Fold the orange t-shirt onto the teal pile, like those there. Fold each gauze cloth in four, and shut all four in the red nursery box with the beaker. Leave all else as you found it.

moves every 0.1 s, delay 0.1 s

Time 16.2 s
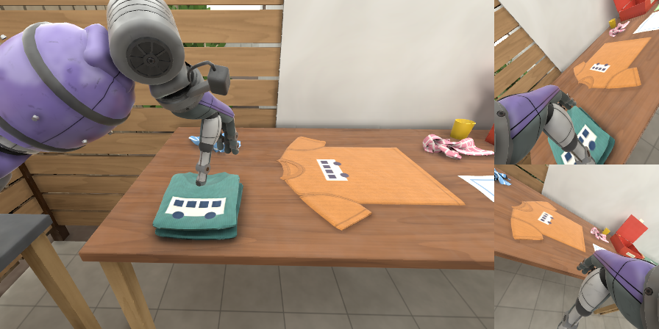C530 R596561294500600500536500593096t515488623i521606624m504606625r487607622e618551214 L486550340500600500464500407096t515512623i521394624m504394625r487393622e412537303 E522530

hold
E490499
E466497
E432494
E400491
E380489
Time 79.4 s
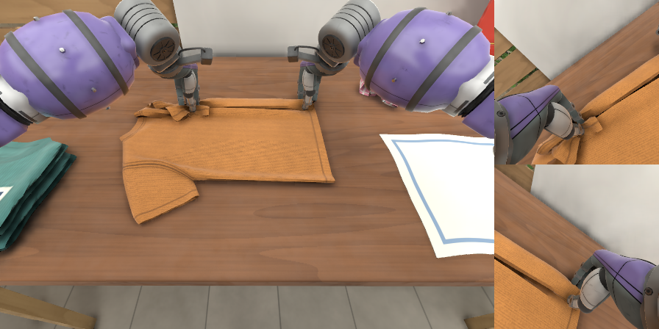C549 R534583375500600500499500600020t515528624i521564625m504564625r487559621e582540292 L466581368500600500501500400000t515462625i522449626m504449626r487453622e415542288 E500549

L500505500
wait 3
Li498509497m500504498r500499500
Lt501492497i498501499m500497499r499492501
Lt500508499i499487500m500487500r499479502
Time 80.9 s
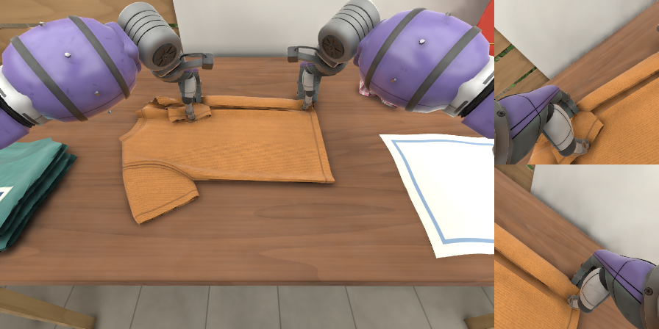C549 R534583376500600500499500600020t515528624i521564625m504564625r487559621e582540292 L466583368500600500501500400052t515487623i521419623m505421624r487425621e415542288 E500549

Lt501480498i500511501m500506500
hold
Lt500491499i500506500m500504500r500502500
Lt500498500r500503500
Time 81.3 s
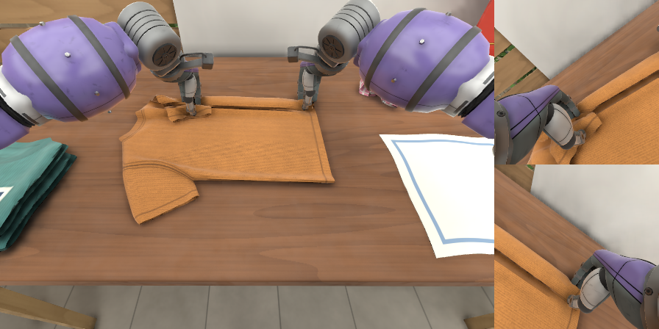C549 R534583376500600500499500600020t515528624i521564625m504564625r487559621e582540292 L466583368500600500501500400027t516469622i521428624m504425624r487426621e415542288 E500549

Lt499502501i500501500r500504500
Lt499503501m500502500r500504500
Lt499504501
Lt500504501i500499500r500502500
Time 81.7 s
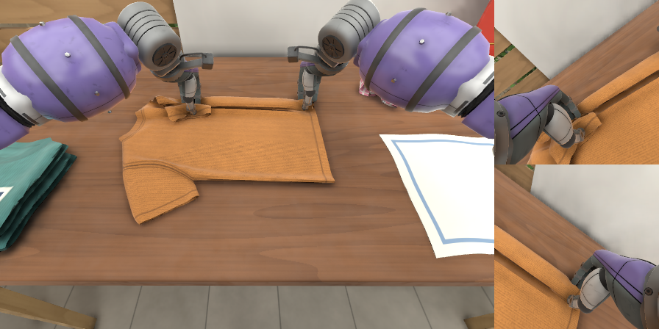C549 R534583376500600500499500600020t515528624i521564625m504564625r487559621e582540292 L466583368500600500501500400024t516467622i521430625m504427625r487429621e415542288 E500549

L500501500i500499501
Lt500503501r500501500
Li500499501
Lm500500501
Lr500501500
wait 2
L500500500
L500498500
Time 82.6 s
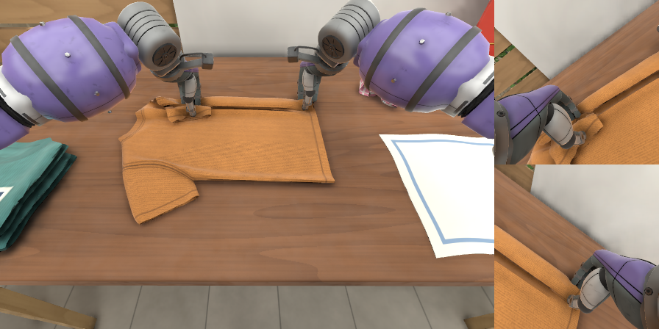C549 R534583376500600500499500600020t515528624i521564625m504564625r487559621e582540292 L466583368500600500501500400029t515472624i521429625m504428625r487433621e415542288 E500549

L500496500
L500494500
L500492500
L500492501
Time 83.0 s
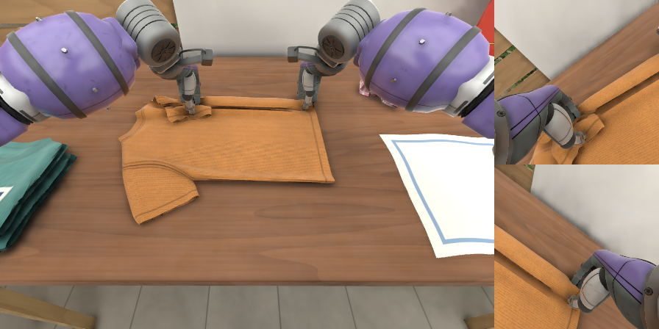C549 R534583376500600500499500600020t515528624i521564625m504564625r487559621e582540292 L466581368500600500501500400029t515473624i521429626m504428625r487433621e415542288 E500549

L500494501t500506501r500494500
L500497500t500508501i500497500m500498500r500492500
Lt500507500
L500499500
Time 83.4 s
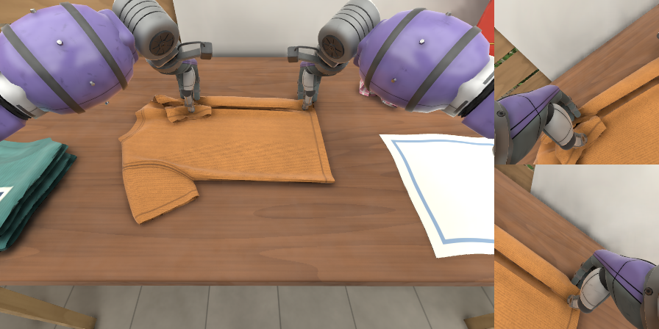C549 R534583376500600500499500600020t515528624i521564625m504564625r487559621e582540292 L466579368500600500501500400036t515478625i521427626m504427625r487427622e415541289 E500549

hold
hold
L498500499t500497500i500504500m500503500r500503500
L496500497t500495500i500506500m500505500r500505500
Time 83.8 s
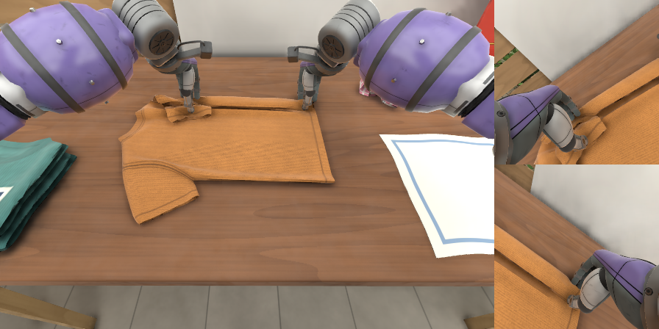C549 R534583376500600500499500600020t515528624i521564625m504564625r487559621e582540292 L466579369500600500501500400040t515480624i521426626m504426625r487425621e415541289 E500549

L493501495i500506500m500505500
L491501494t500496500i500504500m500504500r500505500
L491500494t500498500m500501500
L492500495t500494499i500505499m500502499r500507500
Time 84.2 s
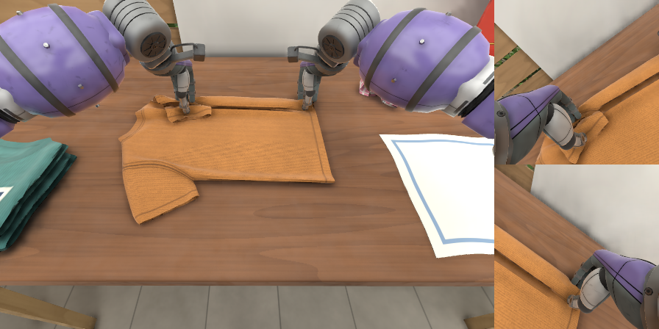C549 R534583376500600500499500600020t515528624i521564625m504564625r487559621e582540292 L463579366500600500501500400028t515475624i521432626m504432625r487431621e413541287 E500549

L492500495t500501500i500502500m500501500r500502500
L493500495t500496499i500504499m500502499r500506500
L494501496t500501500i500498500m499500500r500497500
L496503496
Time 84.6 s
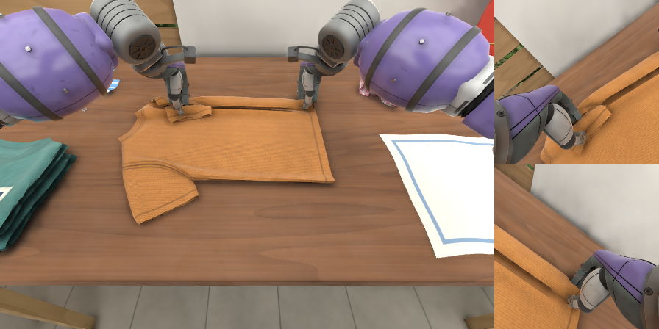C549 R534583376500600500499500600020t515528624i521564625m504564625r487559621e582540292 L461579364500600500501500400024t515473624i521435625m504433625r487435622e409541285 E500549

L497506497t500502501
L497508497t500501501
L497509498
L498507498
